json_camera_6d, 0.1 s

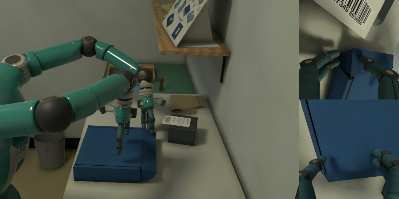R -100 144 1197, -8 87 48, 6 -47 88, 99, tips 0 -59 146, 12 57 146, -12 58 146. L 1 132 1396, 9 99 -13, 25 -15 -96, 40, tips 0 29 146, 12 -27 147, -12 -28 146. Base. Camera 765, 4 -90 -43
{"right": {"position": [-0.100, 0.144, 1.197], "rotation": [-0.995, -0.103, 0.015, 0.062, -0.474, 0.878], "gripper": 0.099, "thumb": [0.000, -0.059, 0.146], "index": [0.012, 0.057, 0.146], "middle": [-0.012, 0.058, 0.146]}, "left": {"position": [0.001, 0.132, 1.396], "rotation": [0.963, -0.055, 0.265, 0.255, -0.150, -0.955], "gripper": 0.040, "thumb": [0.000, 0.029, 0.146], "index": [0.012, -0.027, 0.147], "middle": [-0.012, -0.028, 0.146]}, "base": [0.000, 0.000, 0.000]}

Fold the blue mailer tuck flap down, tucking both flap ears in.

{"right": {"position": [-0.111, 0.135, 1.220], "rotation": [-0.997, -0.076, 0.000, 0.034, -0.453, 0.891], "gripper": 0.099, "thumb": [0.000, -0.058, 0.145], "index": [0.012, 0.058, 0.146], "middle": [-0.012, 0.057, 0.146]}, "left": {"position": [0.000, 0.136, 1.397], "rotation": [0.963, -0.053, 0.264, 0.255, -0.143, -0.956], "gripper": 0.038, "thumb": [0.000, 0.027, 0.146], "index": [0.012, -0.028, 0.147], "middle": [-0.012, -0.027, 0.146]}, "base": [0.000, 0.000, 0.000]}
